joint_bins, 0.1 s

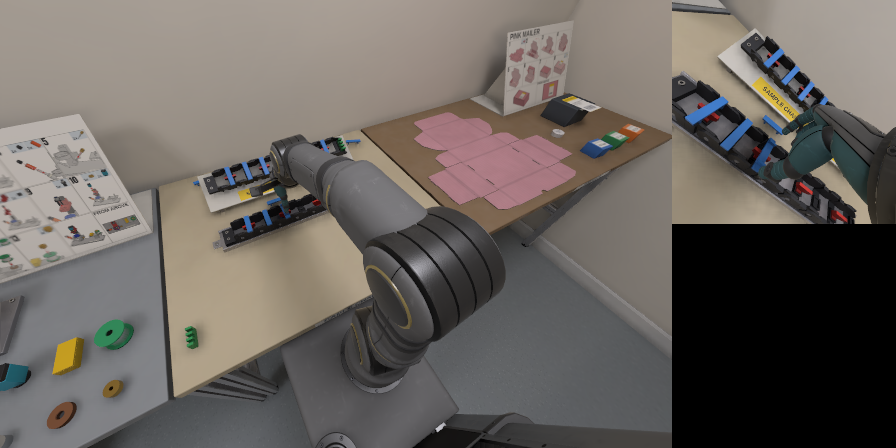R joints 14 -9 18 118 3 36 6, 455 50 927, -5 6 -100, 100 -3 -5, 37, tips 13 6 106, 12 75 106, 6 37 62. Torso joints 409. Base. Head -27 52. Camera 6 124 1375, 55 -29 -78, -46 -89 0

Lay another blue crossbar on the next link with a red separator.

128 130 132 125 118 132 135 148 128 128 128 128 128 128 128 128 128 128 128 128 128 128 128
